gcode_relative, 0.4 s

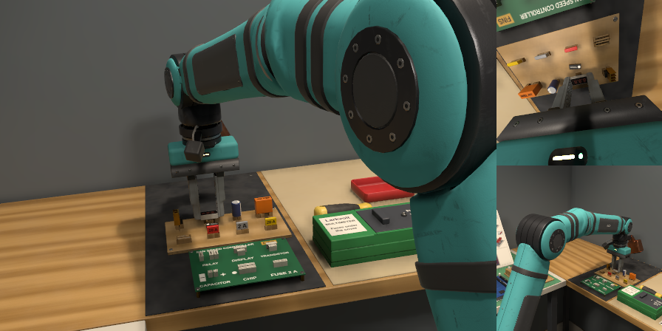R 859 -116 32, 0 0 -100, 34 94 0, 29. Camera 126 219 391, 82 -47 -33, -51 -86 -6

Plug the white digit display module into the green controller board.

G91 G1 X-61.0 Y7.2 Z19.0 A0.0 B0.0 C0.0 S0.0
